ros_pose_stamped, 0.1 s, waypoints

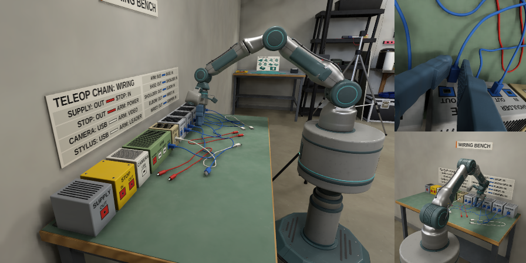R 655 265 864, -5 26 -96, -23 94 27, 15. Base. Camera 91 1285 1239, 46 -82 -34, -87 -49 0
pose: {position: {x: 0.6551, y: 0.2649, z: 0.8642}, orientation: {x: 0.118, y: -0.984, z: -0.136, w: 0.010}}
gripper: {position: 0.0152}
base: {forward: 0.0000, left: 0.0000, turn_left: 0.000}

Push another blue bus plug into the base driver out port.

pose: {position: {x: 0.6548, y: 0.2646, z: 0.8640}, orientation: {x: 0.117, y: -0.984, z: -0.135, w: 0.010}}
gripper: {position: 0.0000}
base: {forward: 0.0003, left: 0.0001, turn_left: 0.000}
